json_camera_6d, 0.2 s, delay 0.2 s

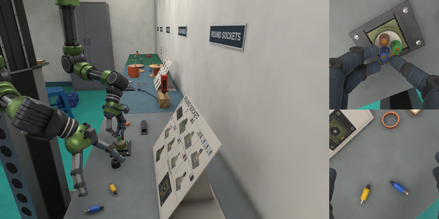R -175 181 585, 51 86 8, -52 38 -77, 126, tips 0 -75 146, 12 74 147, -12 74 147. L -216 106 947, 12 93 35, -45 37 -82, 13, tips 0 16 145, 12 -15 147, -12 -11 145. Base. Camera 531, 0 -93 -37
{"right": {"position": [-0.175, 0.181, 0.585], "rotation": [0.685, -0.352, -0.638, -0.519, 0.379, -0.766], "gripper": 0.126, "thumb": [0.000, -0.075, 0.146], "index": [0.012, 0.074, 0.147], "middle": [-0.012, 0.074, 0.147]}, "left": {"position": [-0.216, 0.106, 0.947], "rotation": [0.888, 0.063, -0.456, -0.445, 0.367, -0.817], "gripper": 0.013, "thumb": [0.000, 0.016, 0.145], "index": [0.012, -0.015, 0.147], "middle": [-0.012, -0.011, 0.145]}, "base": [0.000, 0.000, 0.000]}

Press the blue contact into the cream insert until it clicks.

{"right": {"position": [-0.175, 0.181, 0.585], "rotation": [0.684, -0.352, -0.639, -0.519, 0.380, -0.766], "gripper": 0.126, "thumb": [0.000, -0.075, 0.146], "index": [0.012, 0.074, 0.147], "middle": [-0.012, 0.074, 0.147]}, "left": {"position": [-0.204, 0.092, 0.955], "rotation": [0.885, 0.163, -0.437, -0.466, 0.327, -0.822], "gripper": 0.015, "thumb": [0.000, 0.016, 0.145], "index": [0.012, -0.015, 0.147], "middle": [-0.012, -0.015, 0.146]}, "base": [0.000, 0.000, 0.000]}
